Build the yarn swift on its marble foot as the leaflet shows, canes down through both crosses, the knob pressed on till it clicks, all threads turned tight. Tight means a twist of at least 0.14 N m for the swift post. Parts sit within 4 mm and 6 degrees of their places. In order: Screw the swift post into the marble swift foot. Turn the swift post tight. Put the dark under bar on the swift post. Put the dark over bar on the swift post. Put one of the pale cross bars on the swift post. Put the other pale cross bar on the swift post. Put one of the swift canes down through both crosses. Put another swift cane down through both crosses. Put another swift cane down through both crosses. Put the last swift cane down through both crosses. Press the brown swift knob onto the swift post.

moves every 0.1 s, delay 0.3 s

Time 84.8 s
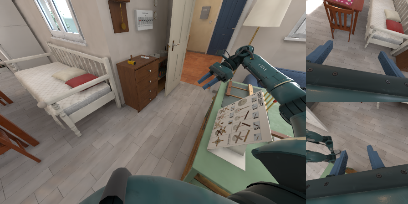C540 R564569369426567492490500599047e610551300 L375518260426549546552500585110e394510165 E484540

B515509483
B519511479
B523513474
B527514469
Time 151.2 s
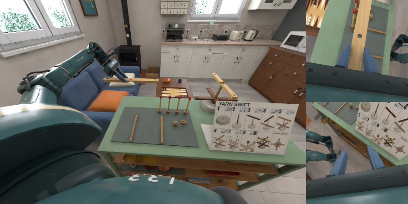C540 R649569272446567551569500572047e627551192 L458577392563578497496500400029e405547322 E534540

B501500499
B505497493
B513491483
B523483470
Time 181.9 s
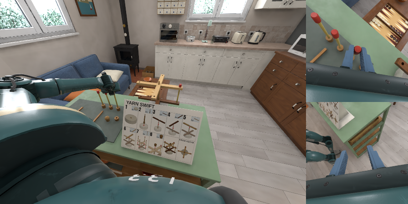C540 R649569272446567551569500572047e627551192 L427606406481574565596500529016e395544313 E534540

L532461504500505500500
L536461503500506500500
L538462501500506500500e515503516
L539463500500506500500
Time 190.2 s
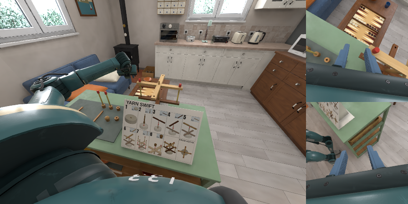C540 R649569272446567551569500572047e627551192 L458581414493572569599499511036e408549324 E534540

L460527499499486500500
L461531502499485501500
L460532502500485501500
L457529499500486501500
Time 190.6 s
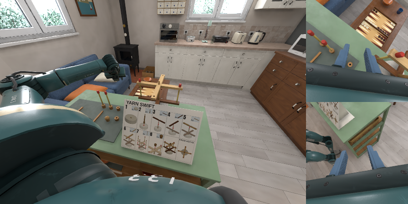C540 R649569272446567551569500572047e627551192 L441582409485572567597499522036e398544316 E534540

L457524497500487500500
L466516497500491500500
L478510498500494500500
L489505498
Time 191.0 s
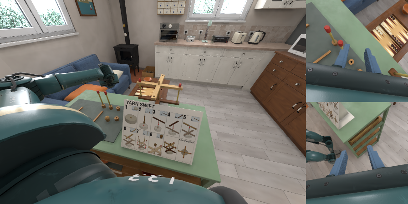C540 R649569272446567551569500572047e627551192 L422597409470573561590500544036e396544314 E534540

hold
hold
hold
hold
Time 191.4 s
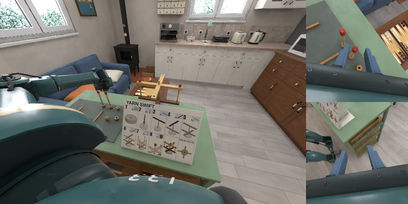C540 R649569272446567551569500572047e627551192 L411602408464573558585500553036e395543313 E534540

hold
L501499501
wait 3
L498507503
L495513506499500500500
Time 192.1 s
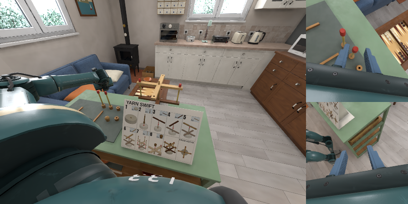C540 R649569272446567551569500572047e627551192 L411602408464573558585500553036e395543313 E534540

L496519506
L498520503
L499517501
L500512500
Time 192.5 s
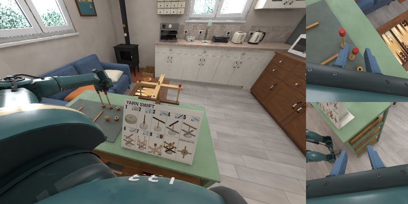C540 R649569272446567551569500572047e627551192 L410605410464574557585500553036e396544314 E534540

L500506500
hold
hold
hold
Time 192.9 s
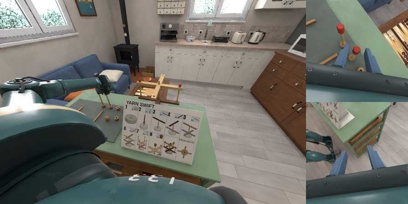C540 R649569272446567551569500572047e627551192 L410612410464574557585500553036e397547315 E534540

L500500500500500500464
hold
hold
hold
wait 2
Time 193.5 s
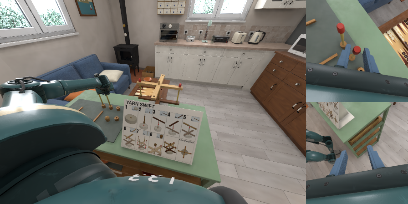C540 R649569272446567551569500572047e627551192 L410612410464574557585500553026e397547315 E534540

L500497500
L500491500
L500482500
L500473500
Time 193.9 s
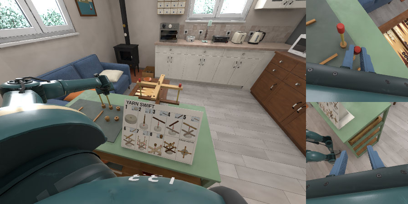C540 R649569272446567551569500572047e627551192 L410612410464574557585500553016e397547315 E534540

L502464503
L505457508
L507453512
L508451513499500499500
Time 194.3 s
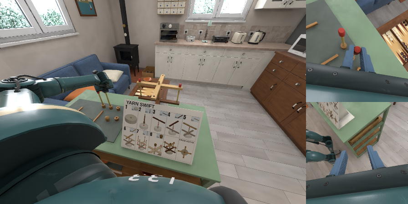C540 R649569272446567551569500572047e627551192 L410605410464573557585500553016e396545314 E534540

L508449512
L507447511
L506447510e514497514
L506448510500501500500
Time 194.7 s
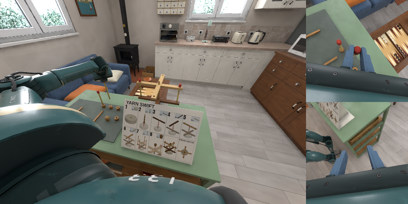C540 R649569272446567551569500572047e627551192 L412585414464574557585500553016e398544316 E534540

L507448510
L509450509
L508456507
L506468505
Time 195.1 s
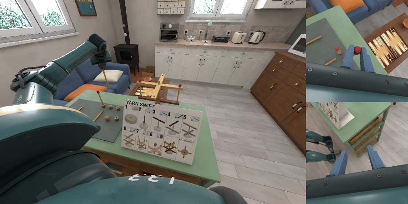C540 R649569272446567551569500572047e627551192 L415562419464574557585500553016e405543322 E534540

L503481503
L501493501
L500499500
hold
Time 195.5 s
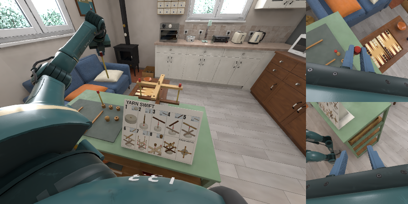C540 R649569272446567551569500572047e627551192 L418544422464574557585500553016e414540330 E534540

hold
hold
hold
L499501500
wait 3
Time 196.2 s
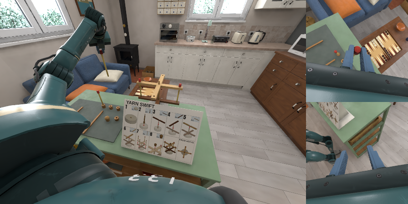C540 R649569272446567551569500572047e627551192 L418542422464574557585501553016e415539330 E534540

hold
B501498500
B501495500
B502491500
B503489500
B504486500
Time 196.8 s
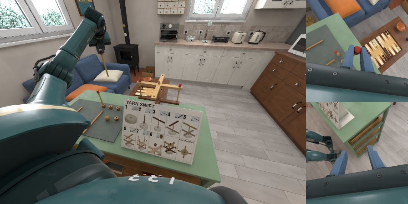C540 R649568272446567551569500572047e627551192 L418542422464574557585500553016e415539330 E534540

B505484500
B506481500
B506479500
B507476500
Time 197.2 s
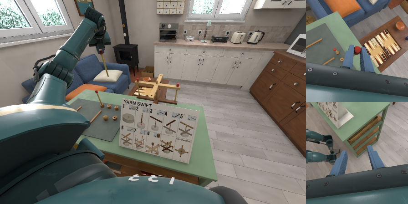C540 R649569272446567551569500572047e627551192 L418542422464574557585500553016e415539330 E534540

B507474500
B508472500
B509470500
B509468500
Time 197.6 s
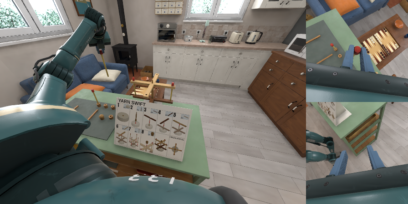C540 R649568272446567551569500572047e627551192 L418542422464574557585500553016e415539330 E534540

B510466500
B510465500
B510463500
B511462500
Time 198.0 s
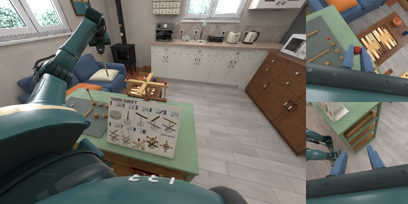C540 R649568272446567551569500572047e627551192 L418542422464574557585500553016e415539330 E534540

B511461500
B511461500
B512460501
B512460501
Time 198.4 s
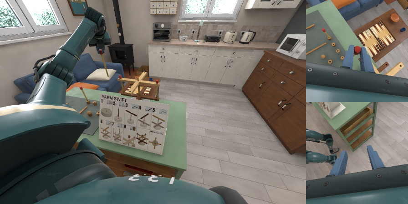C540 R649568272446567551569500572047e627551192 L418542422464574557585500553016e415539330 E534540

B512459500
B511460500
B511460500
B511460500
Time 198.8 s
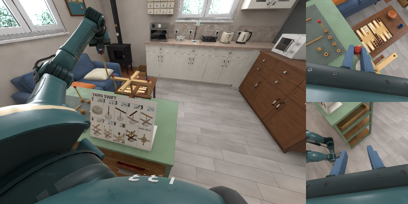C540 R649568272446567551569500572047e627551192 L418542422464574557585500553016e415539330 E534540

B512461500
B512461500
B511462500
B510463500
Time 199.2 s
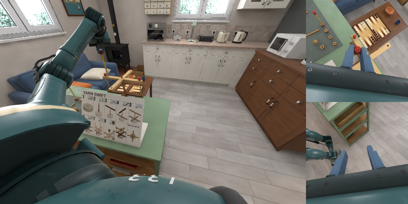C540 R649568272446567551569500572047e627551192 L418542422464574557585500553016e415539330 E534540

B510465500
B510467500
B509468500
B508470500
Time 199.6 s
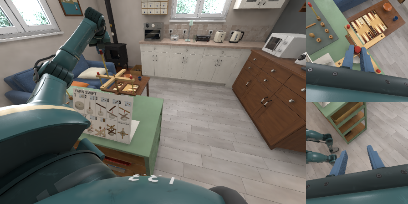C540 R649569272446567551569500572047e627551192 L418542422464574557585501553016e415539330 E534540

B508472500
B508474500
B507476500
B506479500
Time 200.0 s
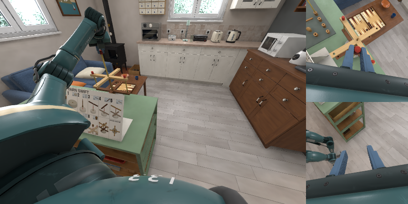C540 R649569272446567551569500572047e627551192 L418542422464574557585501553016e415539330 E534540

B505482500
B505484500
B504486500
B503489500
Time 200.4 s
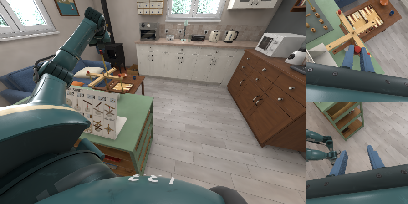C540 R649569272446567551569500572047e627551192 L418542422464574557585501553016e415539330 E534540

B502492500
B501495500
hold
B503499503
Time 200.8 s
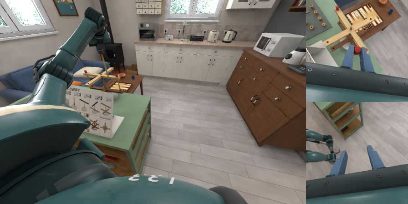C540 R649569272446567551569500572047e627551192 L418542422464574557585501553016e415539330 E534540

B509498507
B516496513
B523495519
B530493525
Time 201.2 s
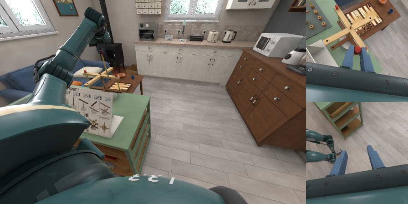C540 R649568272446567551569500572047e627551192 L418542423464574557585500553016e415539330 E534540

B537492531
B543490536
B548489540
B553489544
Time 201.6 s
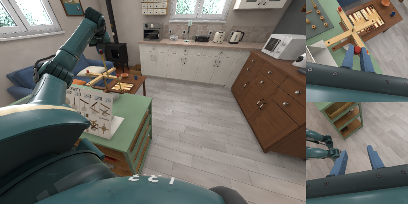C540 R649568272446567551569500572047e627551192 L418542423464574557585500553016e415539330 E534540

B558488549
B562488552
B566487555
B569486557
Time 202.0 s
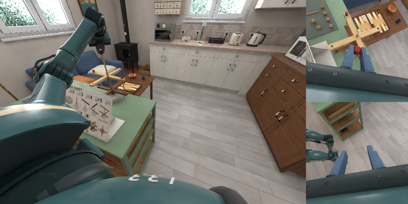C540 R649569272446567551569500572047e627551192 L418542423464574557585500553016e415539331 E534540

B570486558
B571486559
B572486560
B572486560
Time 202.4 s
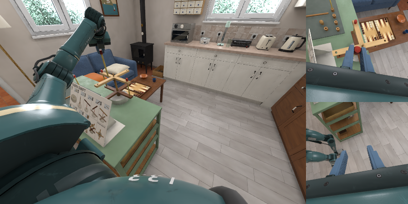C540 R649569272446567551569500572047e631551198 L418542422464574557585500553016e415539331 E534540

B570487559
B569487558
B566487555
B563487552
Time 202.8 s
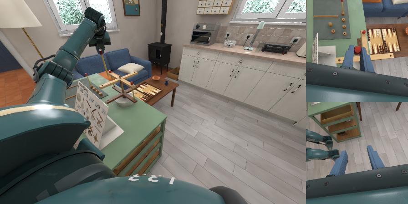C540 R649569272446567551569500573047e627551192 L418542422464574557585500553016e415539330 E534540

B560488550
B556488547
B550489542
B544490537
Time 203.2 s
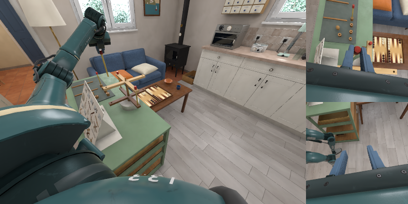C540 R649569272446567551569500573047e627551192 L418542422464574557585500553016e415539330 E534540

B539492533
B532493527
B526494522
B519495516
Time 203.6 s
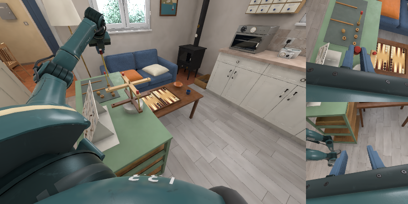C540 R649569272446567551569500573047e627551192 L418542422464574557585501553016e415539330 E534540

B512497510
hold
hold
hold
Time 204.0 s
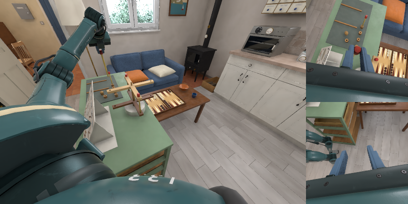C540 R649569272446567551569500572047e627551192 L418542422464574557585501553016e415539330 E534540

hold
hold
hold
hold
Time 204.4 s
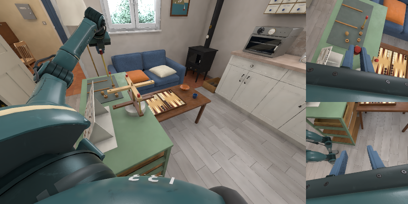C540 R649568272446567551569500572047e627551192 L418542423464574557585500553016e415539330 E534540

L509500499500501500500
L521501499500502500500
L537501497500504500500
L549502496500505500500
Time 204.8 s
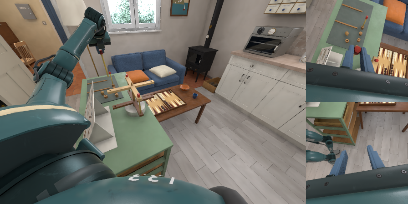C540 R649569272446567551569500572047e627551192 L418542422464574557585500553016e415539330 E534540

L556502494500506500500
L556502492500506501500
L556502490500507501500
L555502490500507500500e519500508
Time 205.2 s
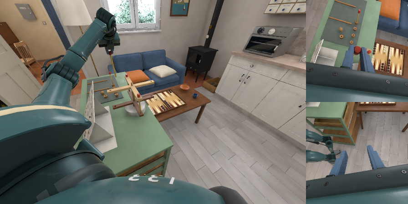C540 R649569272446567551569500572047e627551192 L435543421467573559588500548016e419540332 E534540

L556503490500507500500e518496507
L556504490500507500500e520496507
L555505489500507500500e520495507
L555506489500508500500e523497507
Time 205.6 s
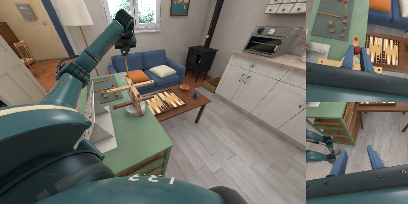C540 R649569272446567551569500572047e627551192 L459544417473573563592501539016e427541336 E534540

L554508490500509500500e525500507
L552511491500509500500
L541508493500507500500
L528506495500504499500
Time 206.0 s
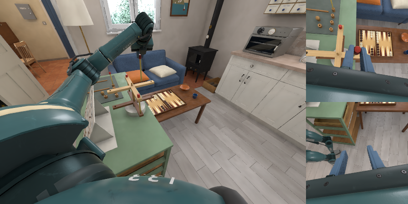C540 R649569272446567551569500572047e627551192 L483547412480573565596501528016e436539339 E534540

L513503498500502499500
hold
hold
hold
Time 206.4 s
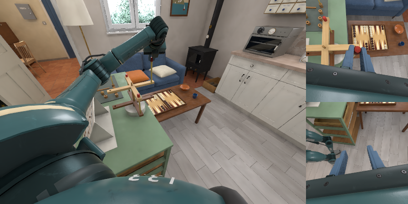C540 R649569272446567551569500572047e627551192 L499550409486573567598500520016e445540341 E534540

L499500504
L498501509
L498501516501500500500
L497501521
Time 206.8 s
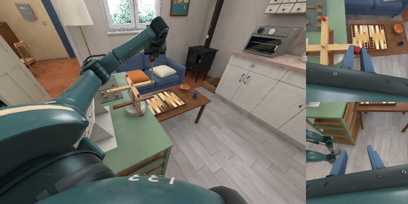C540 R649569272446567551569500572047e627551192 L499550410487573567598500519016e446540341 E534540

L496501524501500499500
L496501524
L497500519501500499500
L498500512
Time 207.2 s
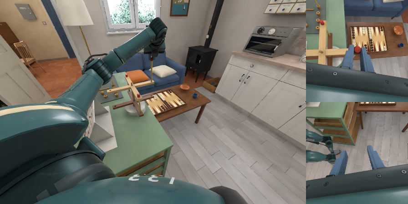C540 R649569272446567551569500572047e627551192 L498550417486573567598500520016e448540341 E534540

L499502505
L500505502
L500508501
L500510500
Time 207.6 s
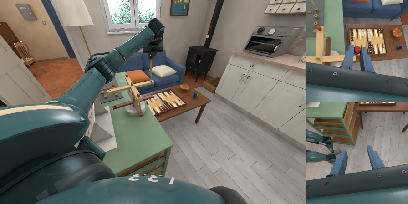C540 R649569272446567551569500572047e627551192 L496551424487572568598499520016e450538341 E534540

L499512500
L499513501
L499513502
L500510502
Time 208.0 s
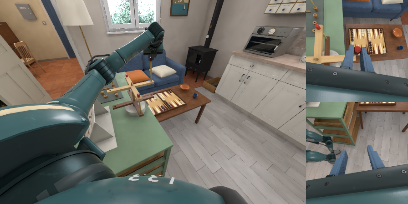C540 R649569272446567551569500572047e627551192 L497554424487572568598499520016e450540341 E534540

L500506501
hold
hold
hold
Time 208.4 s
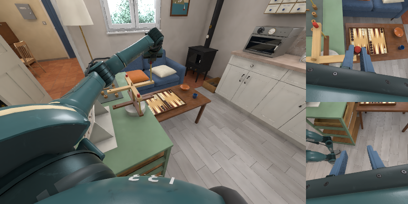C540 R649569272446567551569500572047e627551192 L496559425487572568598499520016e449542341 E534540

hold
hold
L500499500
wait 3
L500506500
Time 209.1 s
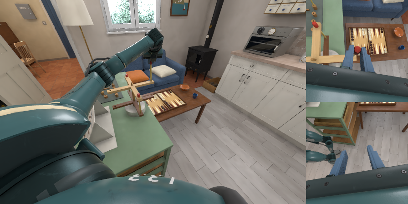C540 R649569272446567551569500572047e627551192 L496559425487572568598499520016e449543341 E534540

L500512500
L500522500
L500531500
L500537500
L500536501
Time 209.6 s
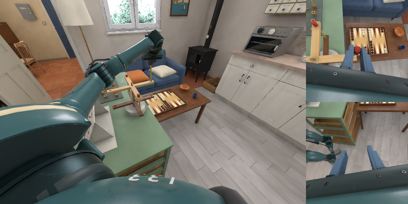C540 R649569272446567551569500572047e627551192 L496562425487572568598499520016e449544341 E534540

L500534500500500501500
L500531500
L500526500
L500521500
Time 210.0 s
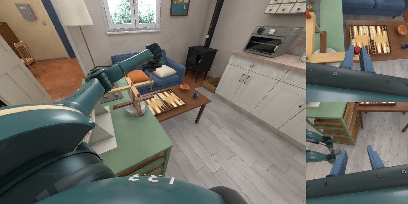C540 R649569272446567551569500572047e627551192 L496576425488572568598499519016e447550340 E534540

L500515500
L500511500
L500507500
L500505500
